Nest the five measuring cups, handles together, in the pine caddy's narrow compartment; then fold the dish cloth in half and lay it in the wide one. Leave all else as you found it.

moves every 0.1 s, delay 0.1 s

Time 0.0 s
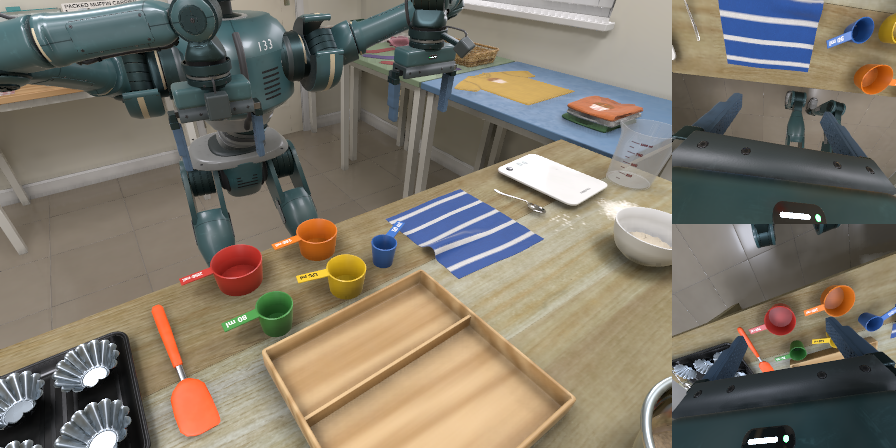C536 R452576398501600500591500542110e378533393 L542575444500600501410500457110e562532514

hold
B504502500
B515508500
B529515500
B540520500
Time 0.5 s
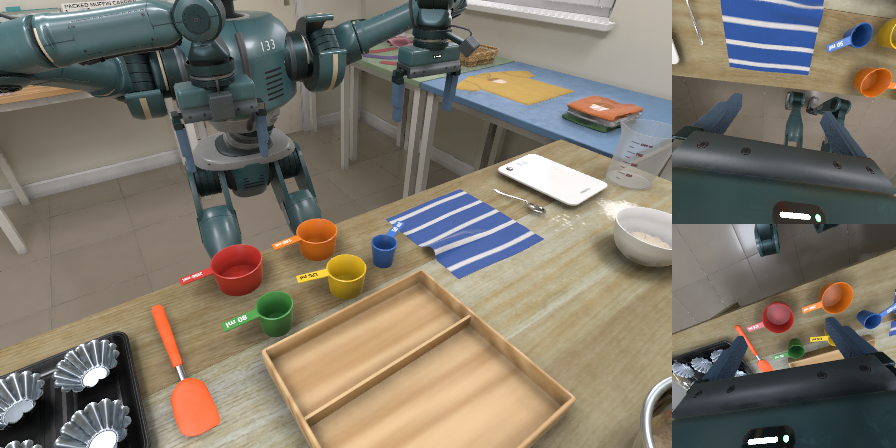C536 R456576396501600500591499542110e380533391 L545575441500600500410500457110e565532512

B546523500
B546523500
B541520500
B530515500
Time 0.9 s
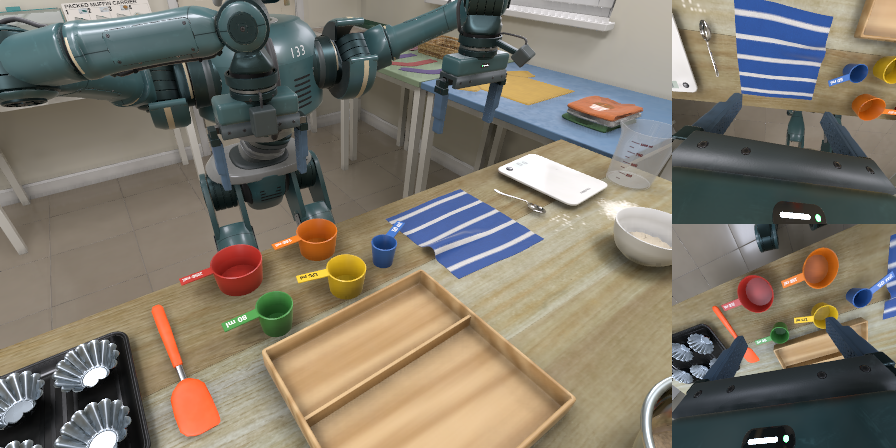C536 R476576380500600500591500542110e400533374 L565576425499600501410500457110e585532496

B516508500
hold
hold
hold
